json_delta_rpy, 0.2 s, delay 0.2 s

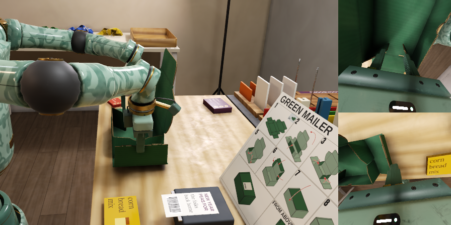R 518 -200 100, 1 16 -99, -8 -98 -16, 0. L 544 112 79, 2 1 -100, -100 9 -2, 50. Base. Camera 377 -989 542, 25 89 -39, 97 -25 4

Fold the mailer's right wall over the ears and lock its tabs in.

{"right": {"position": {"x": 0.9, "y": 18.2, "z": 10.7}, "rotation": {"roll": 2.0, "pitch": -0.4, "yaw": 0.0}}}
